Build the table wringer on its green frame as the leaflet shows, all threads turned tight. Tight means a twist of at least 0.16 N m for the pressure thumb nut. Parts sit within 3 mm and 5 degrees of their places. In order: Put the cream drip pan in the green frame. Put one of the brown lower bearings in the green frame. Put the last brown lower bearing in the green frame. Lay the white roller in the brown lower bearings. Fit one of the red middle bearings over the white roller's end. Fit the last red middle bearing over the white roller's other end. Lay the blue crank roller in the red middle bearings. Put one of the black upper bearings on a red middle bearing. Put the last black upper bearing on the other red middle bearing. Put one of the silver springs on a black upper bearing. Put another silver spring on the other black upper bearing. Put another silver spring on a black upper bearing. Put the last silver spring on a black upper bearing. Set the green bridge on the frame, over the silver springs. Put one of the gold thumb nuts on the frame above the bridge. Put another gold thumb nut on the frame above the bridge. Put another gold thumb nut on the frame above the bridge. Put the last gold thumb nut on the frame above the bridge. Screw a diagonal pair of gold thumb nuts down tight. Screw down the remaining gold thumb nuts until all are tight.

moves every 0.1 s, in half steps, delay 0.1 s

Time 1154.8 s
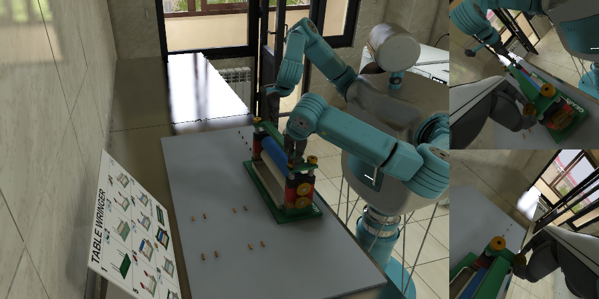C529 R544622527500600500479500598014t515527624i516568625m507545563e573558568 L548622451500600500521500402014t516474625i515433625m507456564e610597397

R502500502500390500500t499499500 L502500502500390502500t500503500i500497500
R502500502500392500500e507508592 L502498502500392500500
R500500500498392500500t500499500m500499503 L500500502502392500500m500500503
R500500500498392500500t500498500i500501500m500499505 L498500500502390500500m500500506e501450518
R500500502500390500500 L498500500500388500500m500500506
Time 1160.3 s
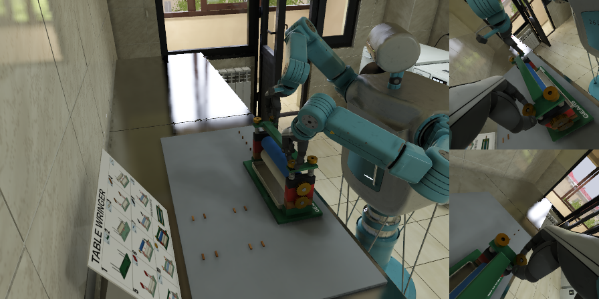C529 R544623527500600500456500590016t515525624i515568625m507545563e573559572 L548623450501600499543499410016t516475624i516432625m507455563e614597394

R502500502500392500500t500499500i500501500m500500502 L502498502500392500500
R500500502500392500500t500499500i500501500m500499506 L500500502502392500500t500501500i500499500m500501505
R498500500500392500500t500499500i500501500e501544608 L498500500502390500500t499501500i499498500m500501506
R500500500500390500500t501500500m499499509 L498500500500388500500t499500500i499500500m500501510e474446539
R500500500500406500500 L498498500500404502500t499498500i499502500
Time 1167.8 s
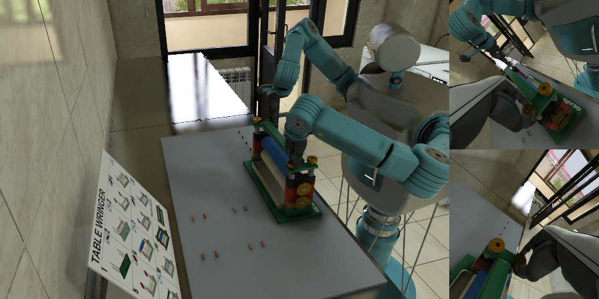C529 R544623527500600500494500600012t514528624i516566625m506544565e573559565 L549623450500600500507500400012t518472624i516434625m507456564e607598399

R498500500500410500500t500498500i500501500 L498500500500410500500t500501500i500498500
R500500500500392500500t500498500i501501500 L500500500500394500500e562472463
R500500500498390500500t499498500i500501500 L500498502502392500500
R500500502498392500500e505510596 L502498502502392500500
R500500502500392500500t500498500m500500503 L500500502502390500500
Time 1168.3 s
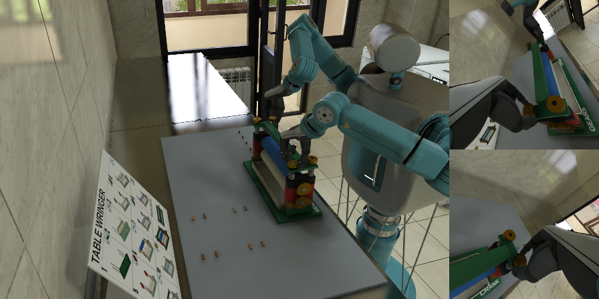C529 R544623527500600500426500567016t515525624i516569626m506544567e575557579 L548623450501600499574499432015t517474624i516432625m507456566e620593392

R500498500500390500500i500501500m500500505 L500500502500390502500t500500499
R500500500500390500500i500501500m500500505e502556610 L498500502500388500500
R500500502498404500500t501503500i500498500m500500505 L498498500500402500500t498498500i499501500m499500508
R500500502498432500500t501506499i500494499m500500502 L498498500500430502500t499491499i500507499m500500506
R498500500500470500500t501502500i500497500m500500502 Lt500484496i501514496m500499501
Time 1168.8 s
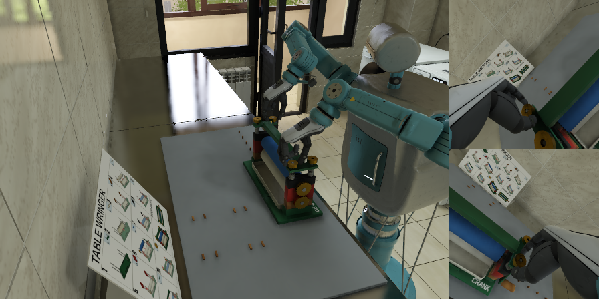C529 R544623527500600500403500477018t515523624i516570626m506544573e576568606 L548623451501600500597499522015t517475624i516432625m506457568e617581398

R500500498500508500500t500501500i500498499 L500502498500506500500t502482495i502515495m500500497e506496498
R500502498500548500500t500508499i501491498m500500499 L500502498500548498500t502482495i501515495m500500497
R500502498502584498500t501515497i502485496m500500497e500442420 L500500498500586498500m500500497
R500500498502606498500t501517495i502483495 L500500496502606500500t500485496i501512497m500500497
R500500500502610500500t503516495m500500497 L500500496502610502500t500483495i502514496m500500497
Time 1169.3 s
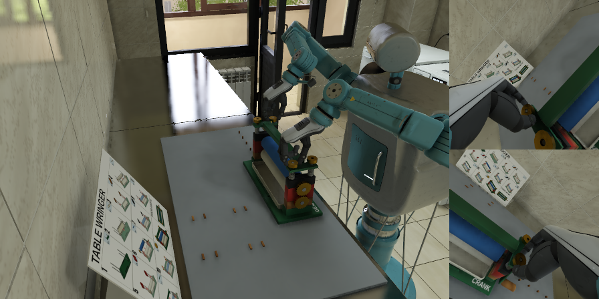C529 R544623527501600500400501495012t514527624i516565625m507543573e575565601 L549623451501600499600499504012t516472624i515434624m506456568e619583396

R500500500500610502500t504517495i502483495m500500497e501464392 L498500498502608500500t500483495i503515496m500500497
R500500500500610500500m500500497 L498500500500608500500t499483495m500500497
R500500500502610500500m500500497 L498500500502610500500m500499498e459530516
R500500500502612500500 L498500500502614500500
R500500498500602500500t503516496i502485496m500500497 L498500502502604500500
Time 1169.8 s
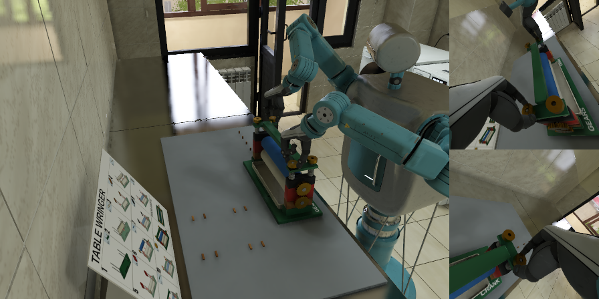C529 R544623527500600500443500582011t514527624i515565625m507544568e575557575 L549623450501600499558499419012t517472624i516434625m507456564e617595393

R498500498500574500500t503514496i502486496m500500497e494508458 L498500502502576500500
R500500500500544500500t503513497i502487496m500500497 L498500502502546500500
R500500500t503511498i502488497m500501498 L500500502500522500500
R498500500500504500500t503510498i502489497m500501498 L498500502500508500500
Rt502509498i501490498
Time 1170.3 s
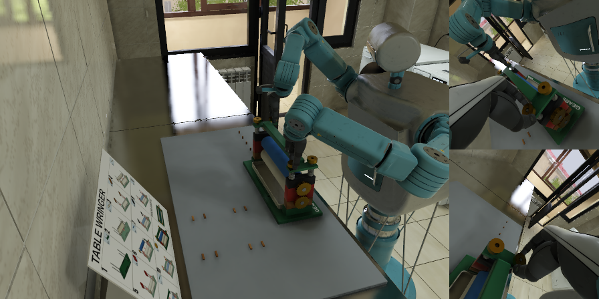C529 R544623527500600500498500600012t514528624i516565625m507544564e573559565 L549623450500600500503500400012t517472624i516434625m507455563e607598400

Rt502508498i500492498
Rt501505499i500495499 Lt499490497i501509497
R500500500498498500500t500501500i500499500 L500500504500498500500t500498500i500502500
R500500500500490500500t500499500i501500500m500500501 L500502504500490500500t500501500i500499500
R500500500500476500500t500499500i501501500 L500502502500476500500t500501500i500498500
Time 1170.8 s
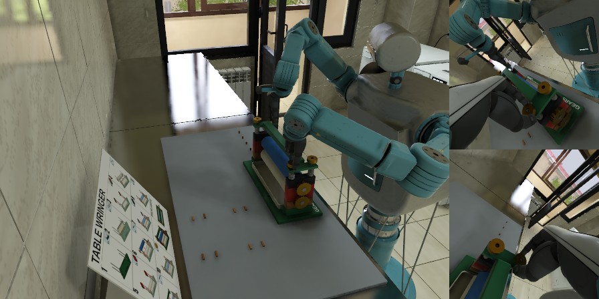C529 R544623527500600500497500600013t514527624i515566626m507545563e573559565 L548623450500600500503500400013t517473624i516434625m507455563e606598400

R500502500500454500500t501498500i501502500 L500502502500454500500t500501500i500497500e533490474
R500500500500424500500t500497500i500502500 L500500500500422500500
R502500500500400500500t500497500i500502500e509490564 L502498500500400500500i500499500
R502498500500392500500 L502498502502392500500i500501500
R500498500500392500500m500499504 L500500502502392500500t500501500i500499500m500501504
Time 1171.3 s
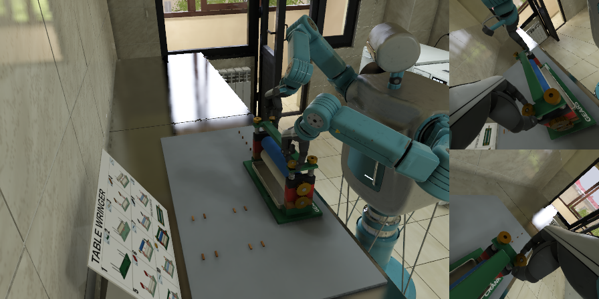C529 R544623527500600500446500584018t514523624i516569626m507545564e574557573 L548623450500600499554499416017t517475624i516431625m507455563e617595393

R498500502500394500500m500499507e503522598 L500500502502392500500t499502500m500501507
R500502502500394500500t501500500m500499507 L500500502500392500500m500501507e503448518
R500500500500392500500m499500506 L500498500500390500500i499499500m500500506
R500500500500396498500t501504500i500495499m499500504e503556602 L498498500500394502500t499496500i499501500m500500505
R498500502500420500500t500505500i499493499 L496500500500418502500t499495500i499503500
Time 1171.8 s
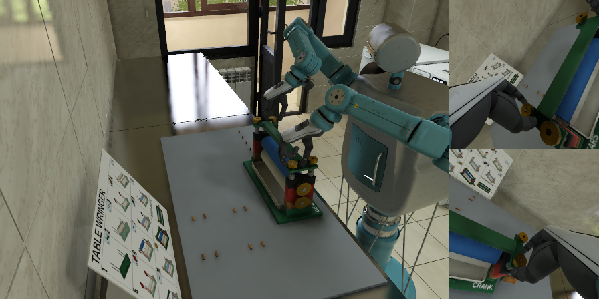C529 R544623527500600500401500511019t515523624i516570626m507543571e575564599 L549623451501600499599499488018t516477624i516430625m507457570e620583395

R500500502500450500500t500505500 L498500500500448500500t499495500
R500500500500476500500t500501500i500499500 L500500498500474500500t500496500i500504500
Rt501510497i502490497m500500499 Lt501496499
Rt501519494i503482494m500500497 Lt501490497i502509498m500500497
Rt501523492i503478492 Lt501484495i502514496
